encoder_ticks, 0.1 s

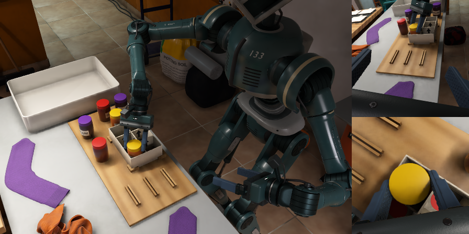R joints 81 41 -98 105 -113 52 26, 505 -84 88, 35 35 -87, 71 -70 0, 53. L joints 1 42 27 110 -67 89 -80, 392 295 236, 32 -90 -29, -90 -18 -41, 110. Torso joints 394. Base. Camera 852 754 993, -40 -64 -65, -85 53 0
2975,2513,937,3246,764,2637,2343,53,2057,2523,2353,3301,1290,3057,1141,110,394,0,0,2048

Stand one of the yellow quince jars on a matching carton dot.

2974,2513,937,3246,764,2637,2343,64,2057,2523,2353,3301,1290,3057,1141,110,394,0,0,2048
